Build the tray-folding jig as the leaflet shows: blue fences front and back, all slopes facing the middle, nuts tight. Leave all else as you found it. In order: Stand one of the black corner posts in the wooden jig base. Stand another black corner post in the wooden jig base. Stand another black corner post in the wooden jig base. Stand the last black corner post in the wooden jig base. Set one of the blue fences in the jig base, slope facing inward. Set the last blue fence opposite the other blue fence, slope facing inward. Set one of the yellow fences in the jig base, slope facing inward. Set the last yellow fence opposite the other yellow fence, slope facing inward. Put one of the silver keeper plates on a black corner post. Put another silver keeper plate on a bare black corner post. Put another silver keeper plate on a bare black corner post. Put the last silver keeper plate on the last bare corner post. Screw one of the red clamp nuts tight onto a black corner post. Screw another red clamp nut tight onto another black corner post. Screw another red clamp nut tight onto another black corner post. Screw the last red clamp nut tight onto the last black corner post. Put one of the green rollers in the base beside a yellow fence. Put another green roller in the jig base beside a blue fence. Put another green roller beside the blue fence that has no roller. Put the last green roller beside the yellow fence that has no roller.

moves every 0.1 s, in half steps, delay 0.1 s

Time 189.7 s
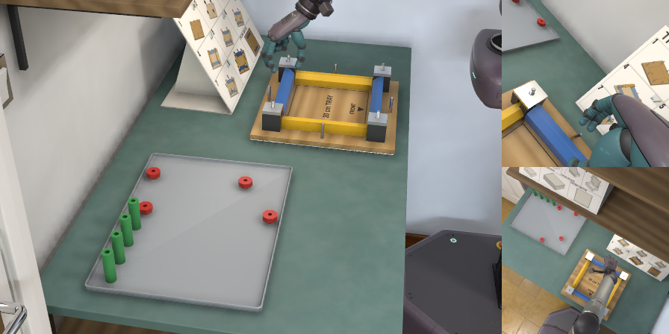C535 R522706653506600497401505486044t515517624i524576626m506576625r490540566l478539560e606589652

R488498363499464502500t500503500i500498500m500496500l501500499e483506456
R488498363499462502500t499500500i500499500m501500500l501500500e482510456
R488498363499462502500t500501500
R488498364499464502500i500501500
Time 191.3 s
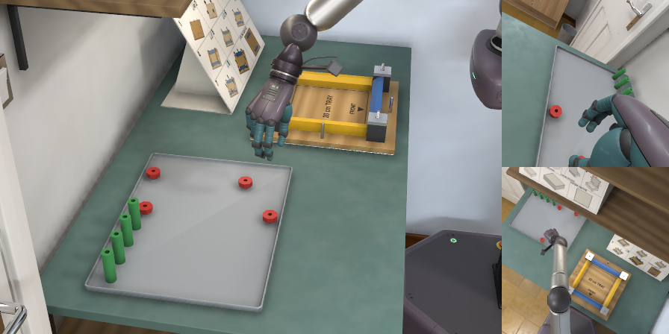C535 R512707560501600501446501416040t515519624i524575626m507575625r490540566l479539560e591606618

R492554396499472502500
R495586422497480501500
R497598454497488501500
R499592478497494501500
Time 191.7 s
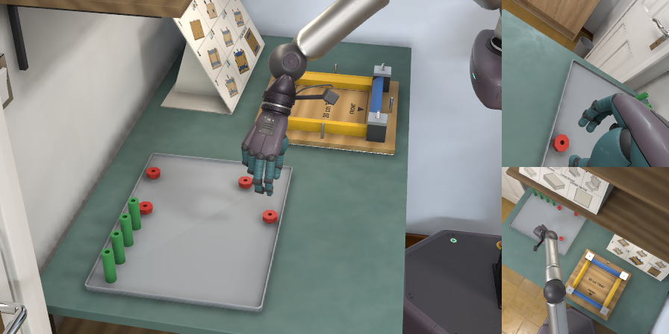C535 R510717543501600501460501408040t515519624i524575626m507575625r490540566l479539560e585620609

R500562494
R503534499
hold
R503502503
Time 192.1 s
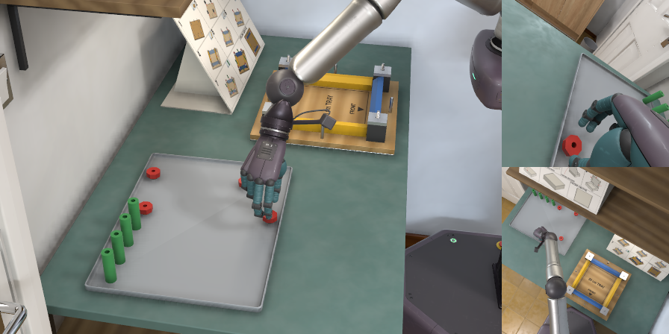C535 R510727541500600500462500408040t515519624i524575626m507575625r490540566l479539560e581629607

hold
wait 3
R501496503
R503494503
hold
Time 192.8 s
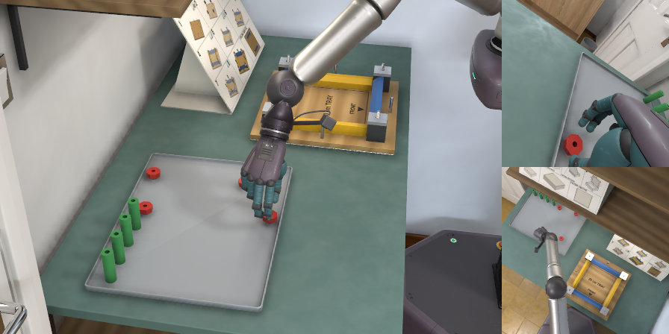C535 R510727541500600500462500408040t515519624i524575626m507575625r490540566l479539560e581629608

hold
R502498501
hold
hold
R502514501
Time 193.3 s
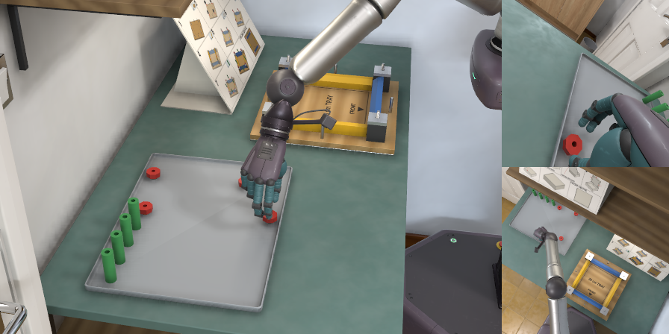C535 R510727541500600500462500408040t515519624i524575626m507575625r490540566l479539560e581629608

R504528501
R504536501
R501530503
R503520503500498500500e496518492
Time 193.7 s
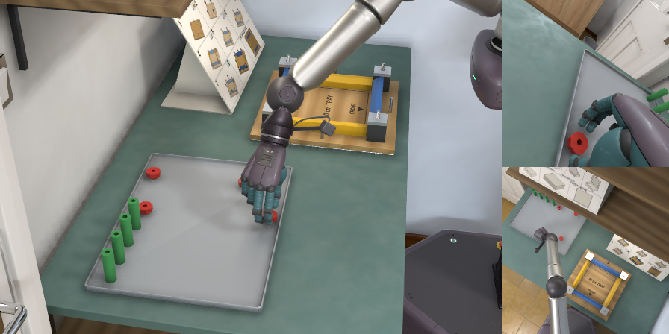C535 R510731541500600500462500408040t515519624i524575626m507575625r490540566l479539560e580631608

hold
hold
R502498501
hold
hold
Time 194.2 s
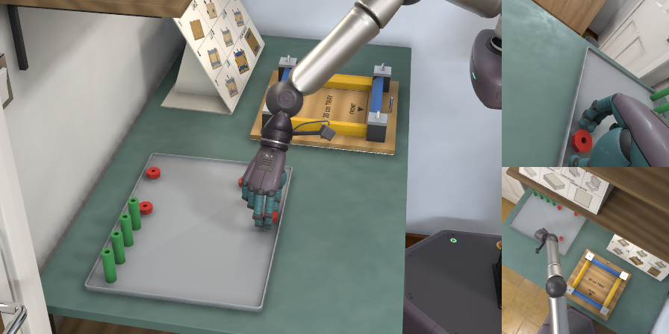C535 R510734541500600500463500407040t515519624i524575626m507575625r490540566l479539560e580633607

Rt500510500i500489500m500489500
Rt500511498i500494499m499495498r500500499l500500499
Rt500504500i500496500m500496500r500499500l500499500
Rt500501500i500498500m500498500
Rt501516496i499488498m500489498r500500499l500500499
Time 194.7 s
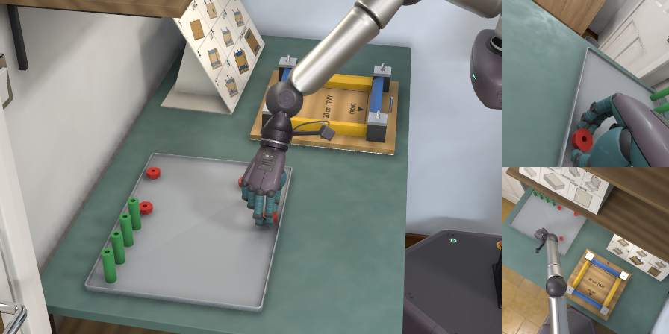C535 R510734541500600500463500407027t515527624i524569625m506569625r490540566l479539559e580633607

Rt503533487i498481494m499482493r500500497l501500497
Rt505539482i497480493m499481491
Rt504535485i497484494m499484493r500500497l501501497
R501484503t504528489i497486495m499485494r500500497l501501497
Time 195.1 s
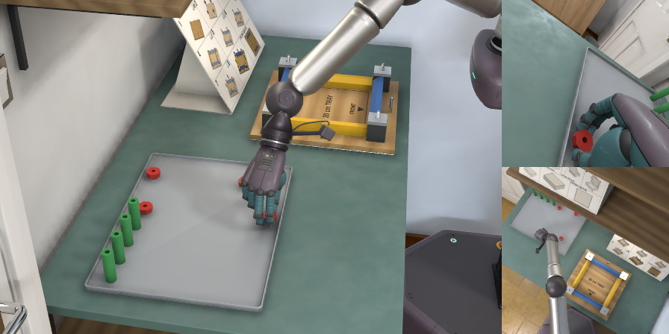C535 R510734541500600500463500407022t515528624i524565625m506566625r490540564l479539557e580633607

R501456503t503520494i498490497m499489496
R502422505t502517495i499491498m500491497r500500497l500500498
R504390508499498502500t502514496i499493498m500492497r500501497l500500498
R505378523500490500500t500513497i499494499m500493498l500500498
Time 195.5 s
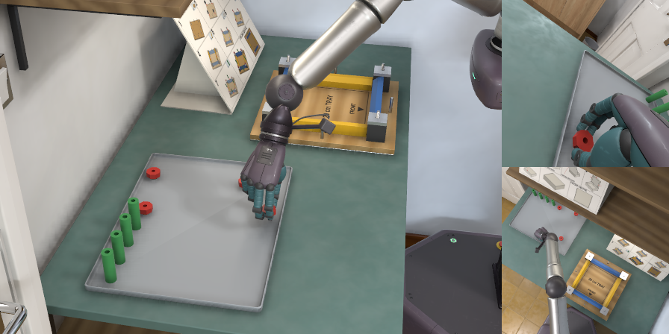C535 R510728541500600500463500407022t516528624i523565625m506566625r490540560l479540554e581629607

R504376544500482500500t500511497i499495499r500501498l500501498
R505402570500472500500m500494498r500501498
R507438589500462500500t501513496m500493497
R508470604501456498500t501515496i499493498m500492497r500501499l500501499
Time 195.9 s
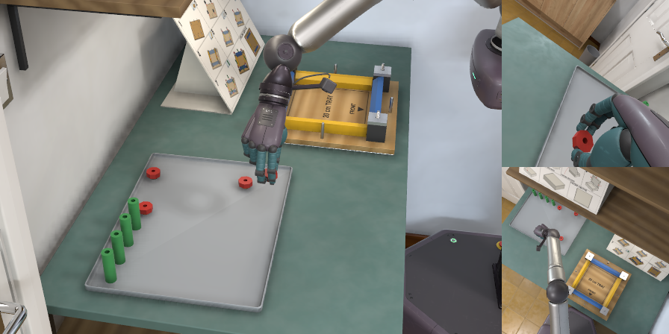C535 R510709547500600500471500404023t515528624i524565625m506567625r490541558l479540552e585618613

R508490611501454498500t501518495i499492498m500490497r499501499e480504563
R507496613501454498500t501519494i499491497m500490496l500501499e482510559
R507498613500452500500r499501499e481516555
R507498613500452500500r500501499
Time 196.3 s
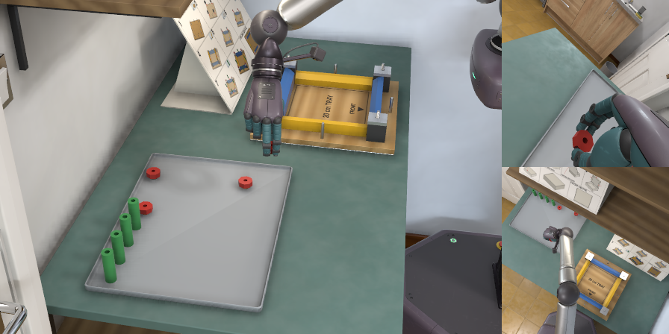C535 R511705565500600500496500400022t515528624i524564625m506566625r490542556l478541551e582616625

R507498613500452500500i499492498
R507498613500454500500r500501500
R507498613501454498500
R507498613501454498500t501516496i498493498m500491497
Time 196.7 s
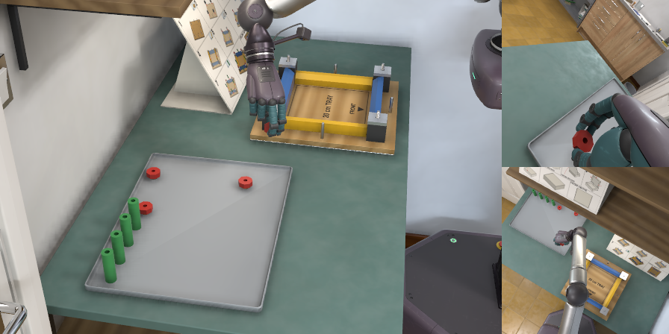C535 R512705581499600500521500402022t515528624i524564625m506566625r490543556l478542551e579619634

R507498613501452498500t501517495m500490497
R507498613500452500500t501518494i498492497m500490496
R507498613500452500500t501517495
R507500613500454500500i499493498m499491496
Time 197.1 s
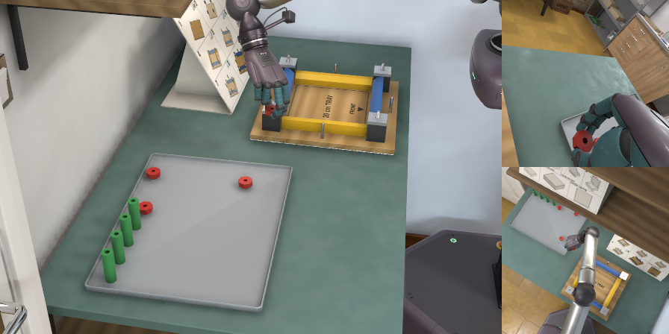C535 R512705603500600500550500413022t515528624i524564625m507566625r490543556l478542551e577624641

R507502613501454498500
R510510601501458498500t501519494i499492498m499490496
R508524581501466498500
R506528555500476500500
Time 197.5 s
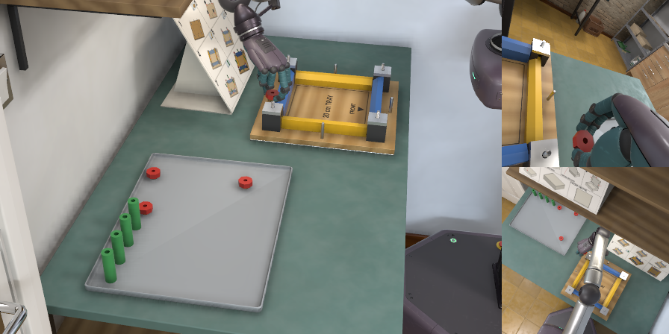C535 R513706621500600500571500430022t515528624i524564625m506566625r490543556l478542551e575629646

R505520529t501516496i499494498m500491497
Rt501513497i499495499m500493498
hold
hold
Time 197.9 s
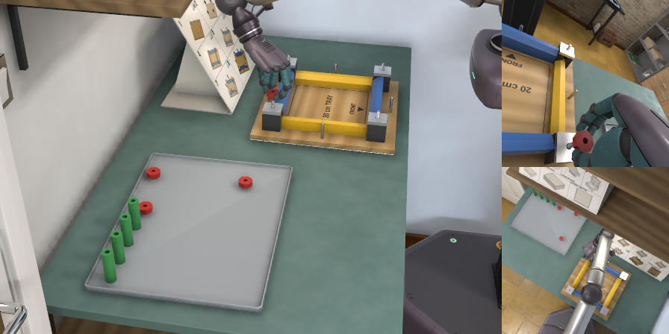C535 R514709628500600499578500438022t515528624i524564625m506566625r490543556l478542551e574633648

Rt501512497
R502500501t501511497i499495498
R503504503502500501500
R502510505i499496499m500493498
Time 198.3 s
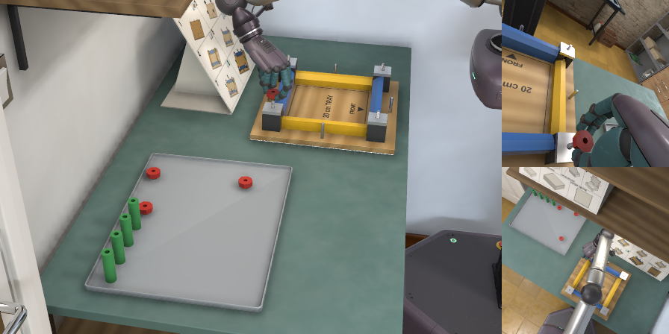C535 R514709628500600500578500438023t515528624i524564625m506567625r490543556l478542551e574633648

R503518503
R503522503t501513497i499495499m500493497
R504526501
R504526501
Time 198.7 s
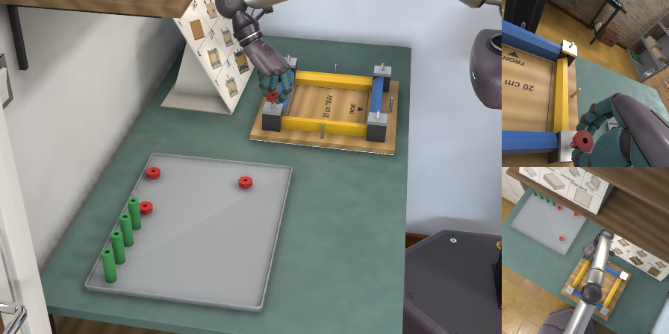C535 R514712628500600501578501438023t515528624i524565625m506567626r490543556l478542551e573634648

R504518501t501512497
hold
R502504501t500513497
Rt501516495i499494498m500492497
